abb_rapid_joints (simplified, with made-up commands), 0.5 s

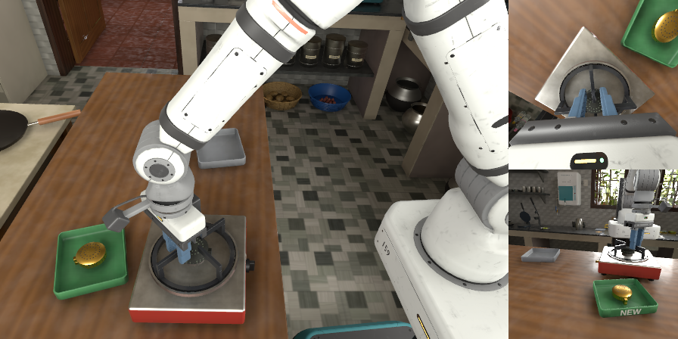R joints 6 34 109 -1 37 -44, 564 -54 112, 0 -1 -100, 63 -78 1, 24. Torso joints 566. Base. Camera 503 337 642, -12 -74 -66, -99 12 5
MoveAbsJ [6.0,33.7,109.2,-0.7,37.0,-44.2], v10, fine, tool0;
g_MoveTo 24.0;
Set_torso [566.5];
Set_base [0.0,0.0,0.0];

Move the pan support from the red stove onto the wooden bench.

MoveAbsJ [5.9,34.1,109.3,-0.7,36.6,-44.1], v10, fine, tool0;
g_MoveTo 0.0;
Set_base [0.1,0.0,0.0];
